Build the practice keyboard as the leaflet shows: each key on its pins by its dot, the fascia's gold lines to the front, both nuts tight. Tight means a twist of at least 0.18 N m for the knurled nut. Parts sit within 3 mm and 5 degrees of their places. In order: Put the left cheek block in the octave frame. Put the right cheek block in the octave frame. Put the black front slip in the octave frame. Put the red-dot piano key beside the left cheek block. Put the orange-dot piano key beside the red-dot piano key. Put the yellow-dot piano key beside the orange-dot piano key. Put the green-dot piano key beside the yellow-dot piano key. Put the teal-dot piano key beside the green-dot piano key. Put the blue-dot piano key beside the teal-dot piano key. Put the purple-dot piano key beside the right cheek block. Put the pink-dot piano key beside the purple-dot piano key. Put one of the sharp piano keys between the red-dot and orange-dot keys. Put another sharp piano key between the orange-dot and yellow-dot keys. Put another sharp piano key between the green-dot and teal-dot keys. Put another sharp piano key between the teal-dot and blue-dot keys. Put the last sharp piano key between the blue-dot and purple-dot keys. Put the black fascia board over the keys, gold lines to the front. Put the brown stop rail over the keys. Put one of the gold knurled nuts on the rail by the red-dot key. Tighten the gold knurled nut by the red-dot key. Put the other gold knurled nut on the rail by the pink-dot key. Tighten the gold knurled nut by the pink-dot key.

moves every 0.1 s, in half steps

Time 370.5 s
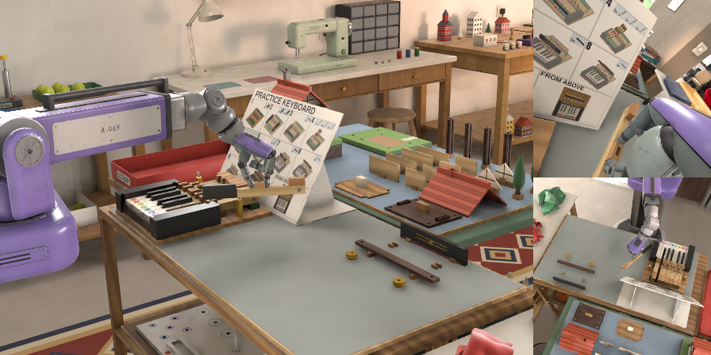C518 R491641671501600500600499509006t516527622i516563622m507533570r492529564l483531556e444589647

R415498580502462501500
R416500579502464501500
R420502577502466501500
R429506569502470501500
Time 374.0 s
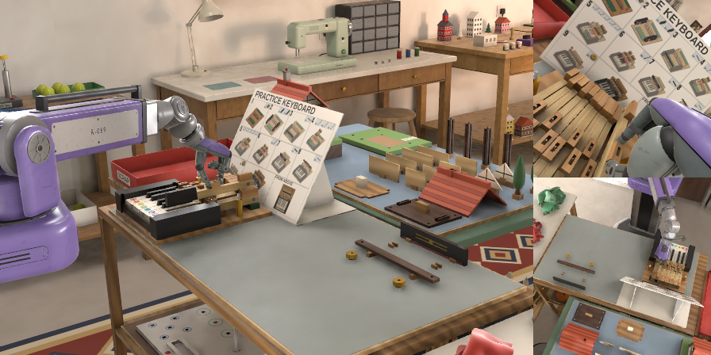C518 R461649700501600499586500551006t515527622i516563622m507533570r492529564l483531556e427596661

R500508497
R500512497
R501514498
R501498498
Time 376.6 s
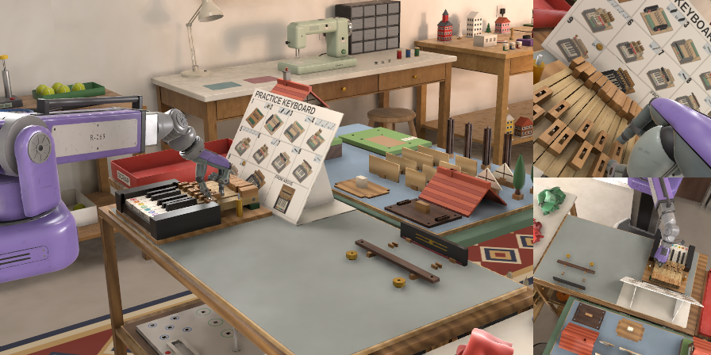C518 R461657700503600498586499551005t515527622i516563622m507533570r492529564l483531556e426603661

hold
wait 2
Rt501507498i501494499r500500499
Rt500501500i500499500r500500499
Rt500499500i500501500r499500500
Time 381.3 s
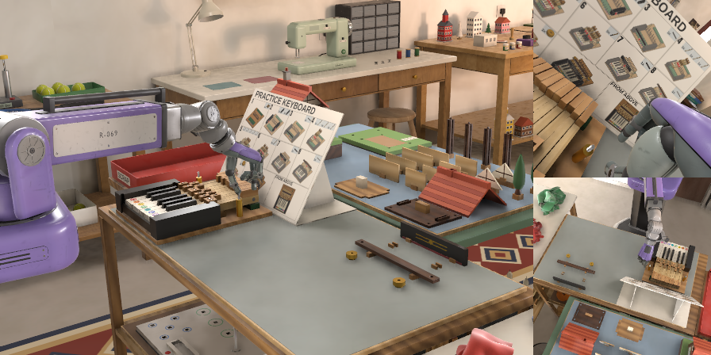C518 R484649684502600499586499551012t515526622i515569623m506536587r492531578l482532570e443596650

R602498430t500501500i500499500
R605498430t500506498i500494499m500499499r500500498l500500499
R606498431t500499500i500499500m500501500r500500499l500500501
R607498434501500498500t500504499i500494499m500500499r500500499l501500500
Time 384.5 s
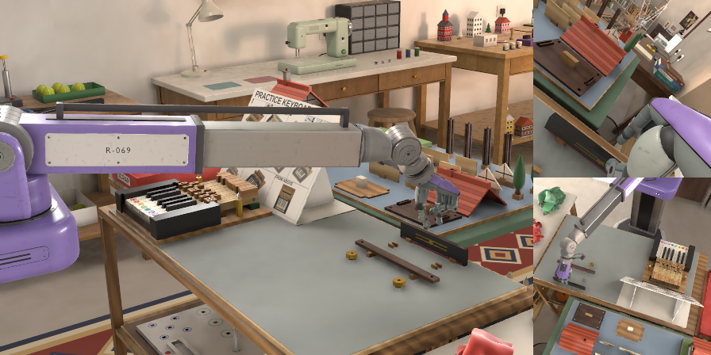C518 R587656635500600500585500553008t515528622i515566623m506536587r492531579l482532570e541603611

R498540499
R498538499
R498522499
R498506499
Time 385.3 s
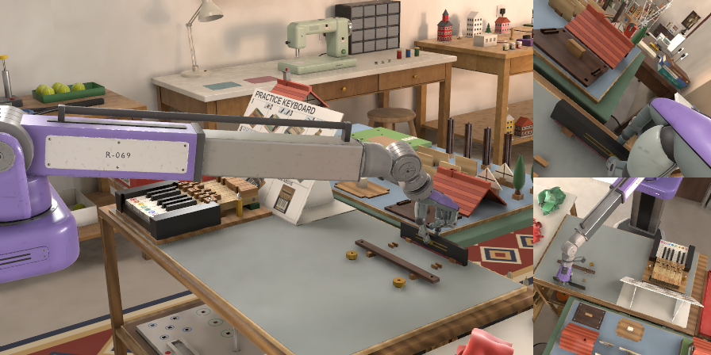C518 R587664635500600500585500553003t515531622i516563622m506536587r492531579l482532570e541610611

Rt500505500i500502500
Rt500504500
Rt500504500i500499500
Rt499504500i500496499
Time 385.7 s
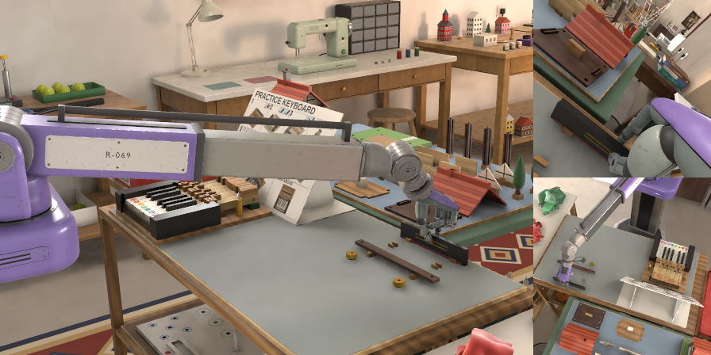C518 R587664635500600500585500553000t515537622i516563622m506536587r492531579l482532570e541610611

Rt499504500i500495499
Rt500504500
Rt500502499i499504501
Rt501507497i500499500m500499497r500499497l500500499
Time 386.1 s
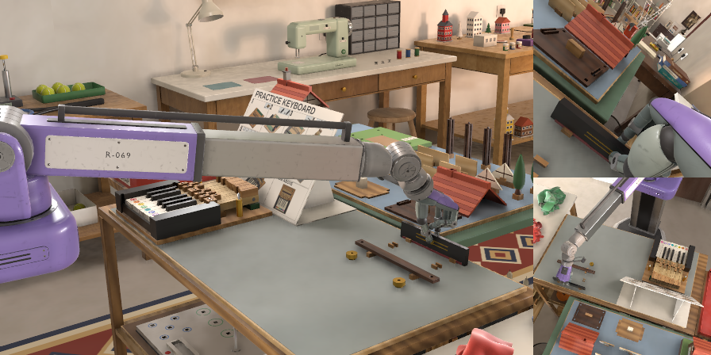C518 R587664635500600500585500553000t515539622i516563622m506536587r492531578l482532570e541610611

Rt501512494i501492498m500498496r500499496l501499496
Rt502516494i502486497m500498496r500499496l502499496
Rm500498496r500499496l502499496
R498488499t501514495m500498496r500499496l502500496
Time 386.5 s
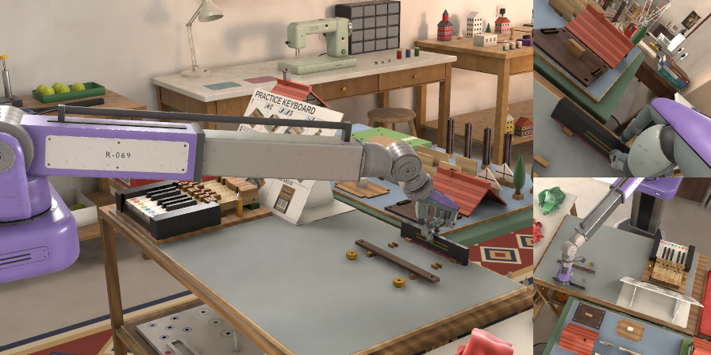C518 R587664635500600500585500553000t516541622i516560622m506535584r492530574l483531566e541610611

R498472499t501516494i502488497m500498496r500499496l501499496
R498456499m501498496r500499496l501499496
R498440499m501498496r500499496l500499496
R498440499m501498496r500499496
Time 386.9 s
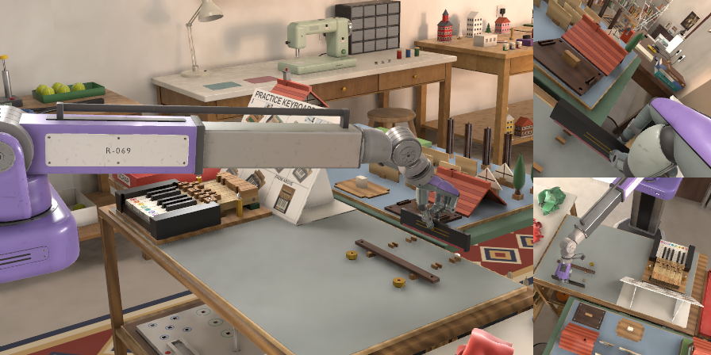C518 R587656635500600500585500553000t516540622i516560622m506535583r492529570l484530561e541602610

R500448500m500498496r500499496l500500498
R498466499r500499496l501501498
R498482499
hold
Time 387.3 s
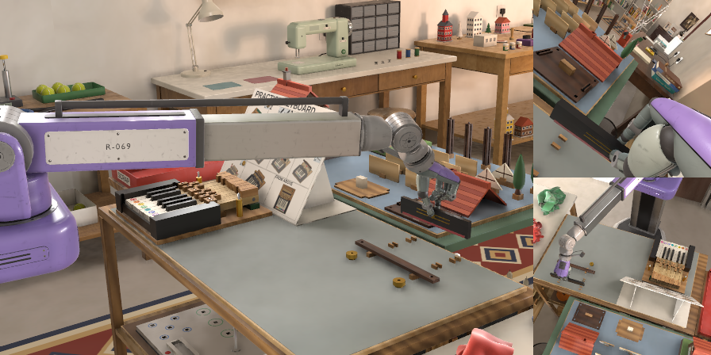C518 R587648635500600500585500553000t516540622i516560622m506534582r492528566l484531557e541596610

Rm500499496r500500497l500500499
hold
R497486500
R494466501m501499496r499501498
R481444505
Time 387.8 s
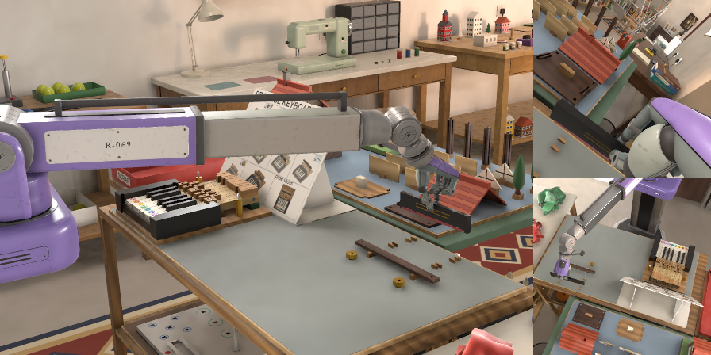C518 R587645635500600500585500553000t516541622i516560622m506534579r492528565l483531556e541593611

R459428513t502517493m501499496
R429430525m500499496
R401450534
R385472541500502500500t502516493m500499496
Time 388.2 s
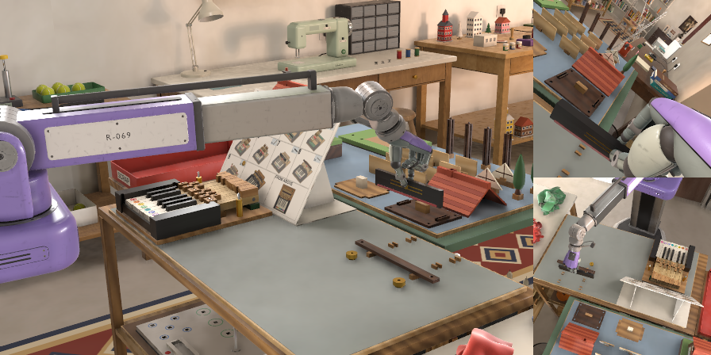C518 R570632641501600500585500553000t516541622i516560622m507534575r492528564l483531556e527582615

R381488543m500499496
R377496545
R378498546m500499496
R378498546499500502500
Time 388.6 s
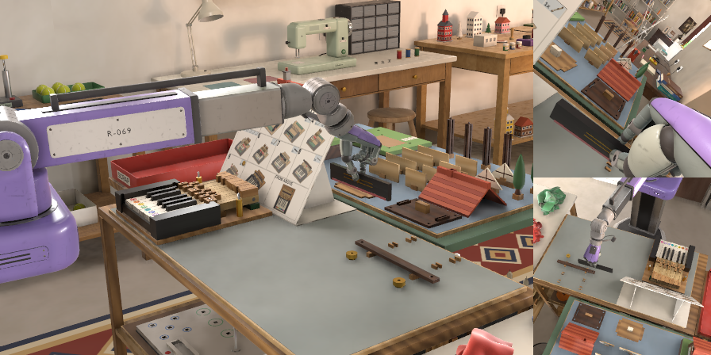C518 R547631650501600500585499552000t516541622i516560622m507533572r492528564l483531556e502581622

R381498546
R380498547
R382498549
R382498551
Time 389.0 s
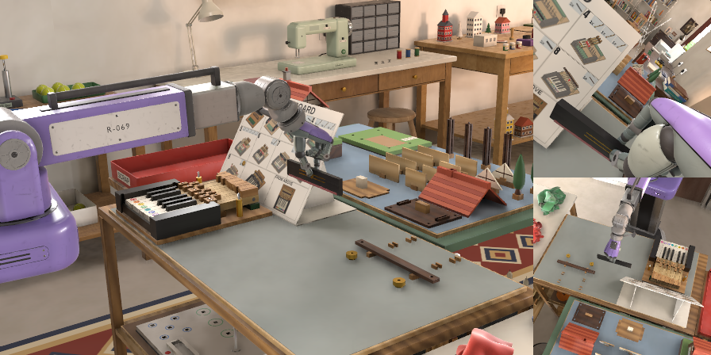C518 R518631661501600499585500552000t516541622i516560622m507532570r492528564l483531556e478581630

R383498553
R385500554500502500500
R385500557
R387498558
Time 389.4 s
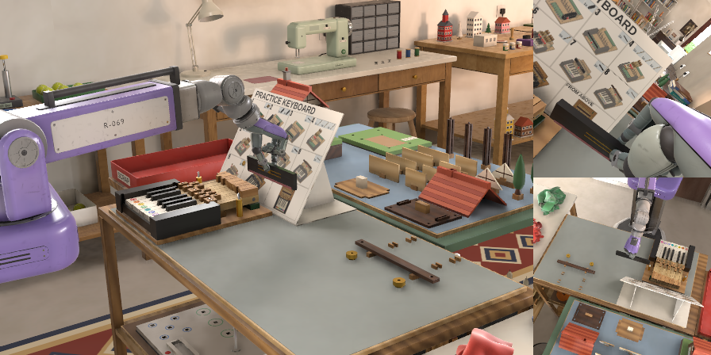C518 R497631672502600499586499551000t516541622i516560622m507532570r492528564l483531556e455581638

R387498561500500503500
R389498562
R389498565
R391500566
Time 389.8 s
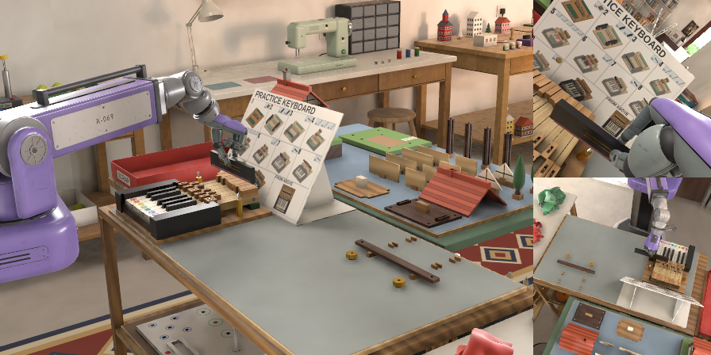C518 R472631686501600499586500551000t516541622i516560622m507532570r492528564l483531556e435581648

R395502567
R402510562500502503500
R412520555
R425536545
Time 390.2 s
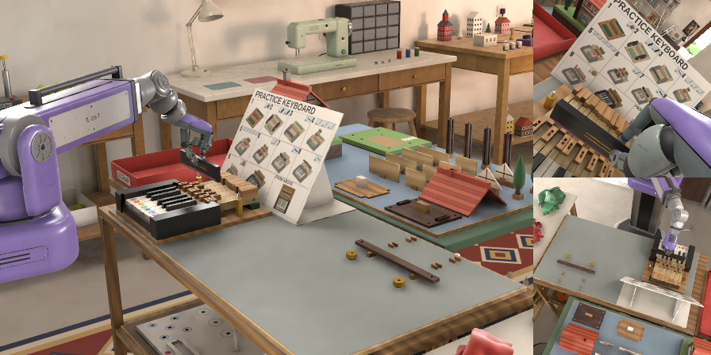C518 R449634700501600499587500550000t516541622i516560622m507532570r492528564l483531556e418583659

R447550531
R471556517
R488550506500500500500
R496536502
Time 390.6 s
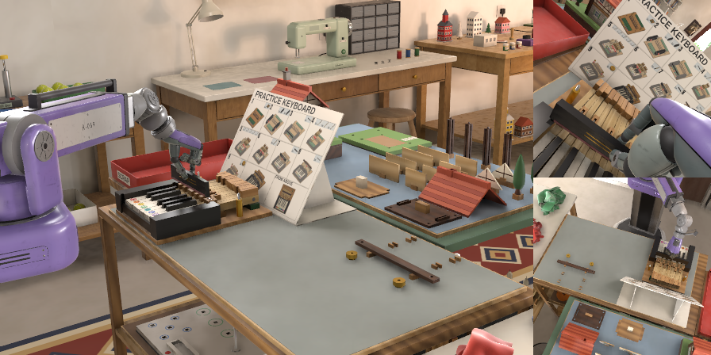C518 R443645704501600499587500550000t516541622i516560622m507532570r492528564l483531556e412592664

R498516499
Rt502517492i501489497
hold
hold
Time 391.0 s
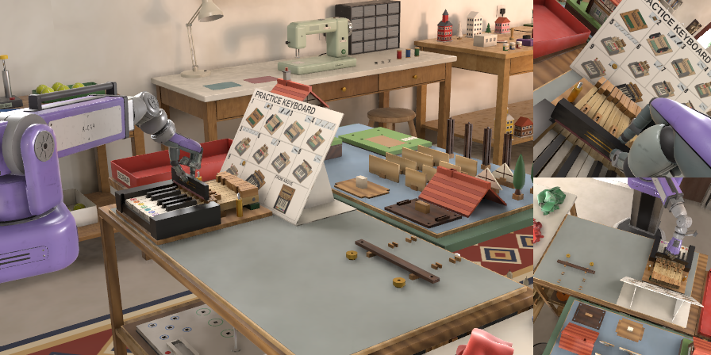C518 R443647704501600499587500550000t515542622i516561622m507532570r492528564l483531556e412594664

hold
hold
R503498497
hold
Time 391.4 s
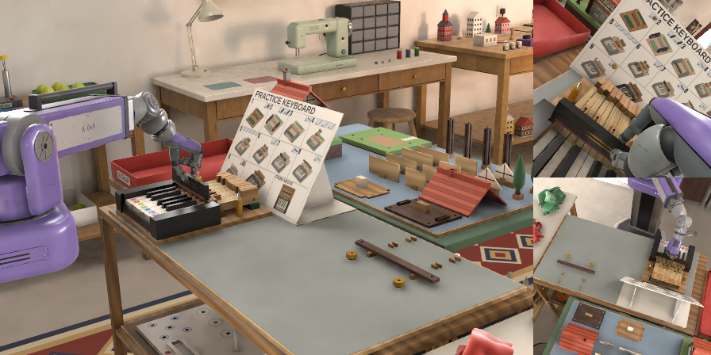C518 R443647704501600499587500550000t516542621i516562622m507532570r492528564l483531556e412594664

hold
hold
R500498497501498498500
R498498496504496498500
R499500494505498497500
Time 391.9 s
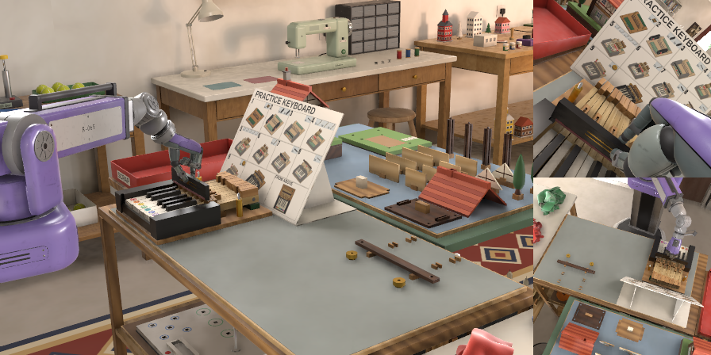C518 R443647704501600500586499551000t516542621i516562622m507532570r492528564l483531556e412594663

R499500494505498497500
hold
hold
hold
hold
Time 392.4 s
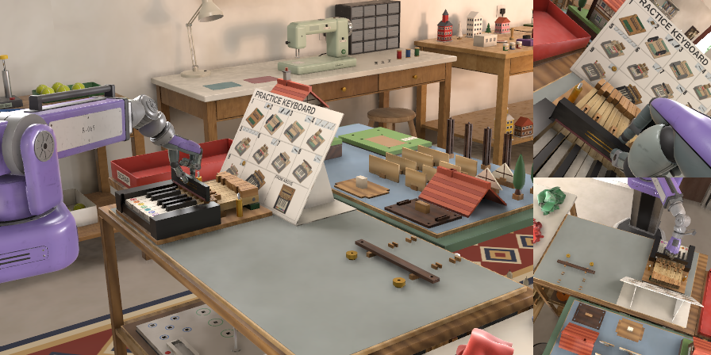C518 R443647703503600502585496552000t516542621i516562622m507532570r492528564l483531556e411595661

R500500497
R500504497
R498508499
R498508499
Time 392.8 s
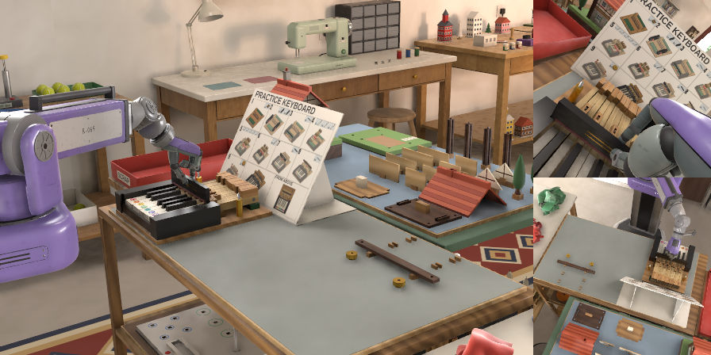C518 R443648703503600502585496552000t516542621i516562622m507532570r492528564l483531556e411596661

R501508498
R501510498
R500510497
R500506497
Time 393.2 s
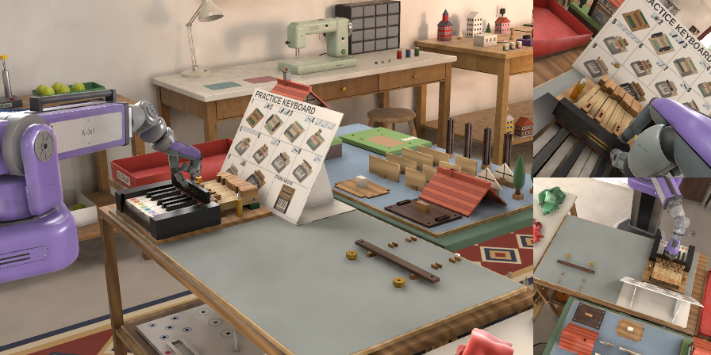C518 R443651703503600502585496552000t516542621i516562622m507532570r492528564l483531556e411598661

R500502497501500498500
hold
hold
R501498498
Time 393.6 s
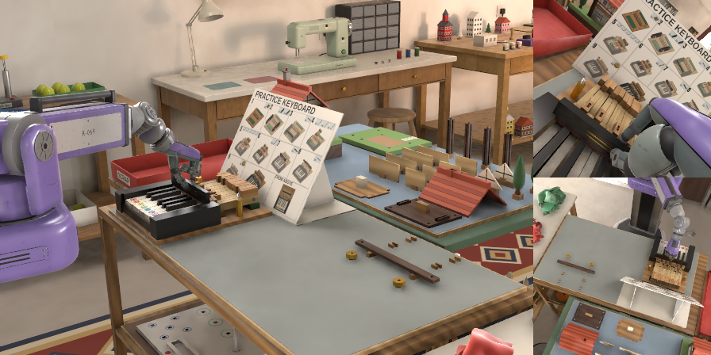C518 R443651703504600502585496552000t515542621i516562622m507532570r492528564l483531556e411598661

Rt501508497i501493499
Rt501500500i500499500m500500501r500500501
Rt500499500i500501500m500500501r500500499
Rm500500499r500500499
Rt500500499i500501500m500500499r500500499
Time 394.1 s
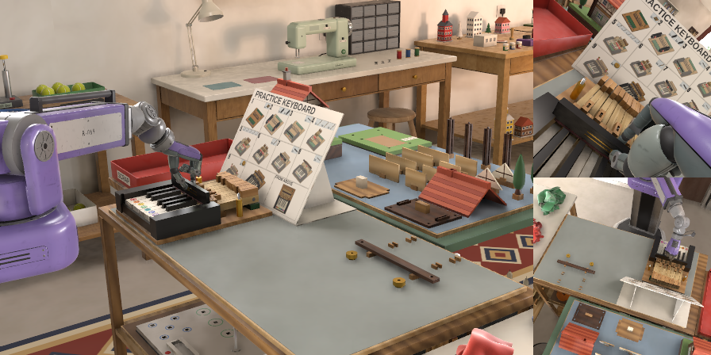C518 R443651703504600502585496552000t516540622i516563622m507533570r492528565l483531556e411598661

Rt500499499i500501500
Rt500495500i499505501m500500501r500500501l500500501
Rt500487500i499509500m500502505r500501506l499500505
Rm500502510l500499507
Ri500503500m500500510r500500506l500501507
